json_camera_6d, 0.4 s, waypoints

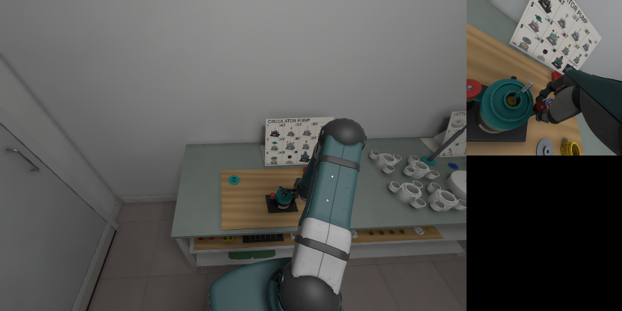R 322 195 1011, 0 68 73, 37 -68 63, 6, tips 6 31 125, 24 60 126, 7 45 69. Camera 1739, 0 -68 -73
{"arm": {"position": [0.322, 0.195, 1.011], "rotation": [-0.930, -0.267, 0.252, 0.367, -0.680, 0.634], "gripper": 0.006, "thumb": [0.006, 0.031, 0.125], "index": [0.024, 0.060, 0.126], "middle": [0.007, 0.045, 0.069]}}

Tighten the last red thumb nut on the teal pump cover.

{"arm": {"position": [0.323, 0.195, 1.010], "rotation": [-0.929, -0.269, 0.252, 0.369, -0.680, 0.634], "gripper": 0.000, "thumb": [0.020, 0.047, 0.119], "index": [0.018, 0.046, 0.121], "middle": [0.007, 0.045, 0.069]}}
